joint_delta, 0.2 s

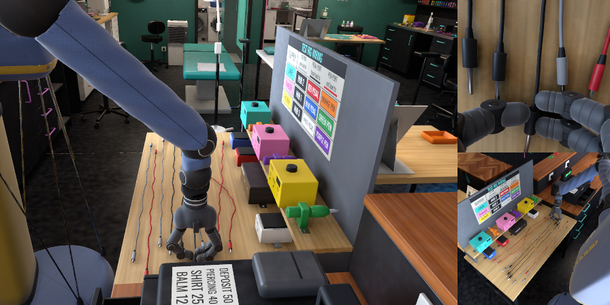R joints 77 78 -122 94 -45 -5 116, 505 -710 807, 0 1 -100, 98 -21 0, 5, tips 0 -15 159, 15 11 160, -15 13 161. Torso joints 916. Base. Camera 304 -1469 1501, 32 85 -43, 94 -33 5

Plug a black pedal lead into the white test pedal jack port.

R507507505508488498492495t500505497i500496498m500494497 B500500500
